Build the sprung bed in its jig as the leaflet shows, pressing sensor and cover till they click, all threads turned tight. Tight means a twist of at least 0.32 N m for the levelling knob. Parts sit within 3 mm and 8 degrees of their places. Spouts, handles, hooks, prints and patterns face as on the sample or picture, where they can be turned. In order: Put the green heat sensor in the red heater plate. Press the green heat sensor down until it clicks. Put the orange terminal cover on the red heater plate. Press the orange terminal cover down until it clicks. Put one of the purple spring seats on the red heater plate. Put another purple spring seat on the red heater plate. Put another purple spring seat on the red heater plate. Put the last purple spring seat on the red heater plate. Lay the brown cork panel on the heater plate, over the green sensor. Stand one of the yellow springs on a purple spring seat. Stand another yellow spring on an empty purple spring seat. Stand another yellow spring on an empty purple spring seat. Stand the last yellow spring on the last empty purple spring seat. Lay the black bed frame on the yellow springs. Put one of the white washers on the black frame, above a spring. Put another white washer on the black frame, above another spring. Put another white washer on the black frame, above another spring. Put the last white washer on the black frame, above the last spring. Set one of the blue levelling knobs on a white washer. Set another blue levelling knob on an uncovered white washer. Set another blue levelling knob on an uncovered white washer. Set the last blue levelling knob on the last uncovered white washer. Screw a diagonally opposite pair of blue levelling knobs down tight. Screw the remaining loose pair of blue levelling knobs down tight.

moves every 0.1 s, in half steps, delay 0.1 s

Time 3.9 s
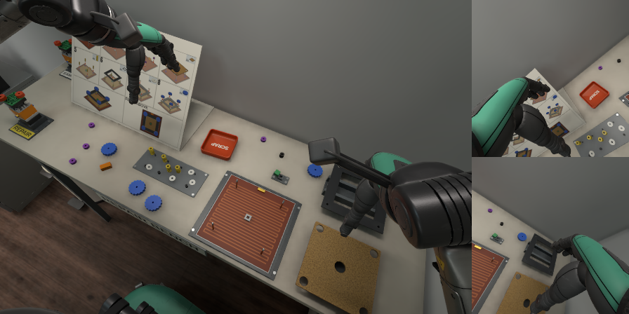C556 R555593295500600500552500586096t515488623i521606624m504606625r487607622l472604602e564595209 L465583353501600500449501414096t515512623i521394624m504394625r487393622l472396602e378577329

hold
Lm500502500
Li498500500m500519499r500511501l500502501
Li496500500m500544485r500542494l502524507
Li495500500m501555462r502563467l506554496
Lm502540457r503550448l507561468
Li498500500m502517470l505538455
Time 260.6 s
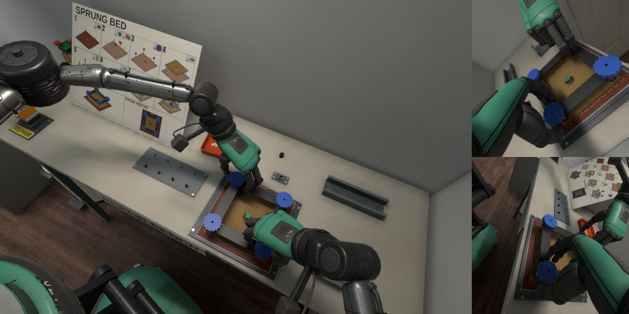C556 R523638287500600500424500565050t515514624i524580626m506579625r490540563l478539557e540594190 L509638329500600500414500550051t515486624i524420625m507420626r491460563l478461558e407581352

R500500500500422500500r500500502l500500502e511508571 L500500497500422500500r500500502
R501500501500422500500t500502500i500498500m500499500r500501502 L501500499500422500500t500498500i500502500m500502500r499500502
R503500500500422500500t500504500l501500501 L500498500501420499500t500497500m500502499e522454482
R500500500500420500500t500501500l501500501 L500498500501418499500t501492499i499504500m500504499r500499499l500499499
R500500500499432499500t500504500i500494500m500495500 L500498500501430499500t501487498i499506499m500506498r500500497l501500497
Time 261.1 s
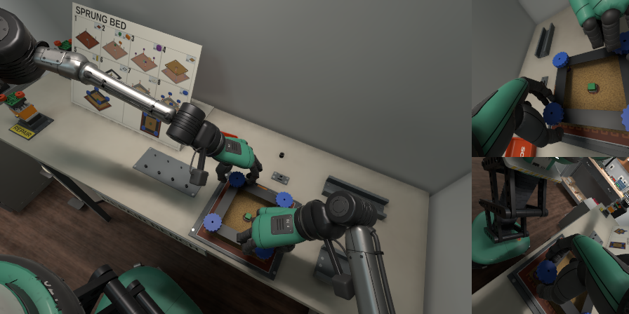C556 R523638287499600501400499498047t515516624i524578626m506578625r490540566l478539559e543597209 L509638329500600500402500481048t515485624i524422625m507422625r490460565l479461559e407567350

R499500501499450499500t500504500 L500498500500448500500t500501500i500501500m500500501r500500501l500500501e532488484
R500500500499472499500i500494500m500495500 L503498500500470500500t500503501i501504500m500504501
Rt500504500i500494500m500495500 L503498500500488500500i500499501
R500498500501498499500t500499500i500498499m500495500 Li500499500m500505500
Rt500501500i500497499m500499500 Lm500505500
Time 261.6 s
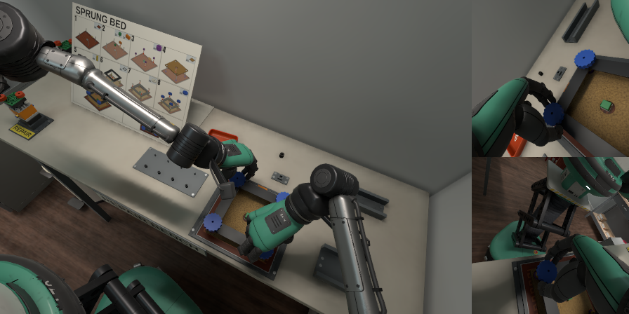C556 R523638287499600500409499459038t515520624i524572626m506572625r490540566l479539560e542597218 L509638329501600500417501444040t515482624i524427625m507427625r490460566l478461560e413564347

R500500500t500508499i499495499m500498499r500500498l500500499 Lt500496499i500503499m500502499
Rt500513498i499492499m500495498r500500497l500500497 Lt500490498i500506499m500504498r500500498l501500498
Rt500514497i499491498m500494498 L499500499t501486497i499508499m499506497r500500497l501500497
Rt501514497i499490498m500492498r500500497l501500497 Lt501491499i500505500m499505499r500500497
Rr500500497 Lr500500497l501500497
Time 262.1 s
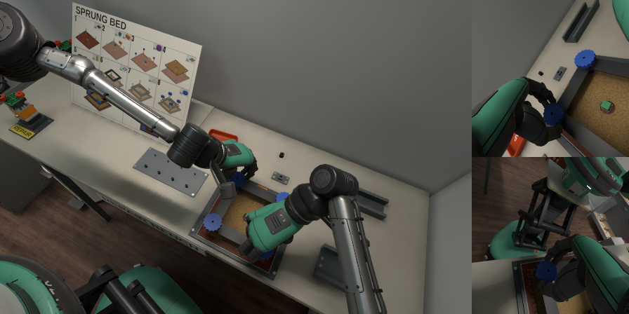C556 R523638287500600501409500459035t515521624i524571626m506571625r490540563l479539557e542597218 L509638329500600500417500444036t515479624i524428625m506429625r490460564l479461558e413564347

R500498500500506500500l501501498 L500500500500504500500m500505499r500500497
R500498500500516500500r500500497l500500498 L500500500500516500500i499504499r500500497l501499498
R500500500500536500500e502494473 L499500499500536500500r500500497l500500498
R500500500500560500500t501514497r500501497l500500498 L499500499499560501500
R500500500500574500500 L499500499499574501500r500499497l500500498
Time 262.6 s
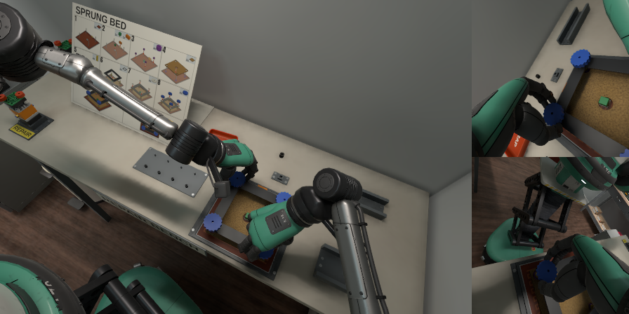C556 R523638287500600500404500472035t515521624i524571626m506571625r490540559l479539554e542597215 L509638329500600500410500455036t516479624i524428625m506429625r490460560l479460554e411564348

R501500499500578500500 L499500499500578500500t500491498i499505499l500499498
R501498499500578500500m500493498r499501498l500501499 L500500500499578499500t500489498i499507499m500507498
R501500499500576500500e493484428 L500500500499578499500t500488498r500499499l500499499
R500500500501576499500 L499500501499578499500l500499499
R501498499501580499500t502514497r500502499l500501499 L499500501500580500500r499499499
